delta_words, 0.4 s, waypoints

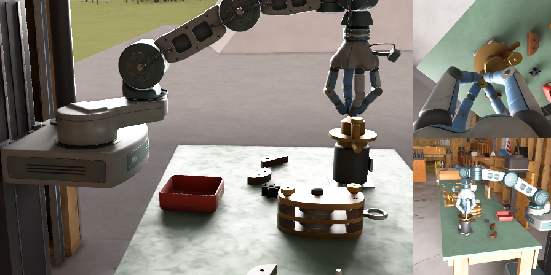R 341 282 1305, 0 100 0, -100 0 0, 17, tips 0 -17 154, 18 0 155, 0 19 155, -18 0 155. Base. Camera 449, 0 26 97, 100 0 0

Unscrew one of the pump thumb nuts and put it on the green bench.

R up 1 near 1 ccw 54 close 15t500526482i458500464m500457463r541500465 B500500501
